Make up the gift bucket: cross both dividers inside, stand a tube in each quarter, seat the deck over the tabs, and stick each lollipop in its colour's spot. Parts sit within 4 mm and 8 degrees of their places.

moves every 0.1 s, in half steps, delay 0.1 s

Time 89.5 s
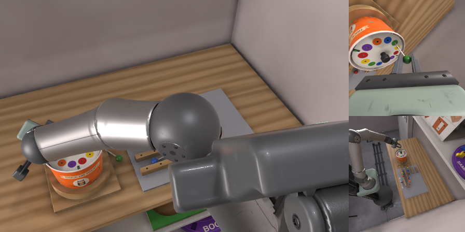C547 R420681400471568567416449516023e507591332

hold
R498506500500500498500
R498512500500500496500
R496516500500500496500
R498514500500500496510
R498510500500500496508
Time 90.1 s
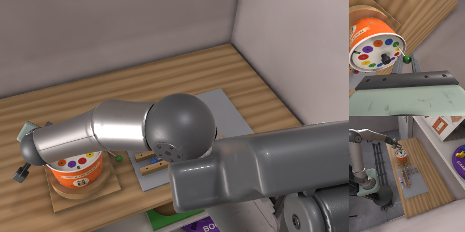C547 R420684400473569567414451516023e505592333

hold
hold
R502498498
R504492492
R511484485
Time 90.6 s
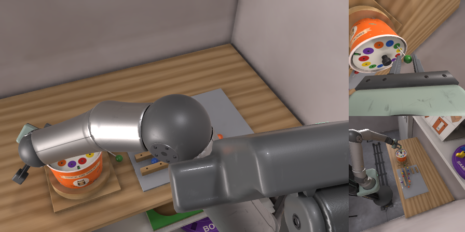C547 R420684400474570567414452516031e505592333

R531478486494500498500
R554478491490500497500
R580488506484500495500
R601498519478500491509
R612502528476500491500
